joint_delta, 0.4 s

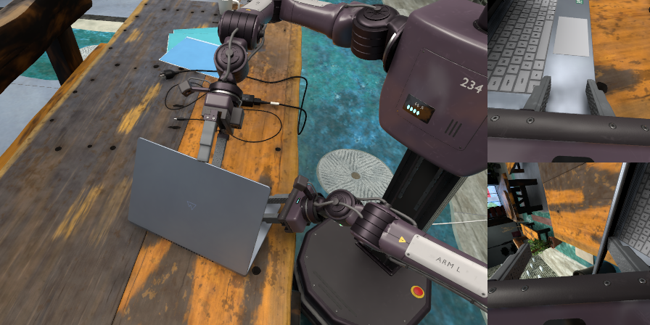R joints 74 81 -66 121 -43 2 1, 539 -216 243, 64 54 -55, -42 -35 -83, 110. L joints 53 27 -90 107 -14 -30 -116, 414 -175 27, 38 -75 -54, -89 -45 0, 50. Torso joints 644. Camera 772 177 728, -43 -53 -73, -79 61 2

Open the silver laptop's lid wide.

R574341473365452458510500 L500498499496491497504500 T499
